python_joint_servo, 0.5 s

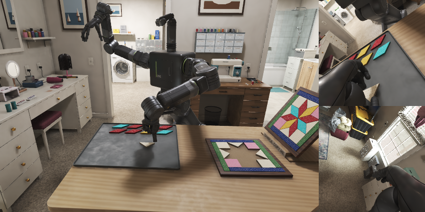R joints 133 69 -68 97 95 -115 29, 344 -394 474, 0 0 -100, 100 0 0, 96, tips 15 -12 123, 21 106 124, 4 106 125, -13 107 122, -28 104 102. L joints 95 43 -111 63 134 -91 -118, 475 293 52, -1 0 -100, 67 75 -1, 26, tips 16 -18 106, 17 -75 108, 6 -43 74, -10 -41 66, -22 -39 59. Torso joints 293. Base. Camera 1059 851 514, -69 -63 -35, -67 74 1
right.servo_j([2.319, 1.205, -1.180, 1.686, 1.651, -2.015, 0.504])
right.gripper.move(0.096)
right.move_thumb(0.015, -0.012, 0.123)
right.move_index(0.021, 0.106, 0.124)
right.move_middle(0.004, 0.106, 0.125)
right.move_ring(-0.013, 0.107, 0.122)
right.move_little(-0.028, 0.104, 0.102)
left.servo_j([1.657, 0.755, -1.934, 1.105, 2.343, -1.588, -2.061])
left.gripper.move(0.026)
left.move_thumb(0.016, -0.018, 0.106)
left.move_index(0.017, -0.075, 0.108)
left.move_middle(0.006, -0.043, 0.074)
left.move_ring(-0.010, -0.041, 0.066)
left.move_little(-0.022, -0.039, 0.059)
torso.move(0.293)
base.move(0.000, 0.000, 0.000)

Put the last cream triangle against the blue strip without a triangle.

right.servo_j([2.321, 1.204, -1.178, 1.686, 1.652, -2.016, 0.505])
left.servo_j([1.582, 0.560, -1.918, 0.907, 2.318, -1.640, -2.186])
left.move_thumb(0.016, -0.018, 0.107)
left.move_ring(-0.010, -0.041, 0.065)
left.move_little(-0.021, -0.039, 0.059)
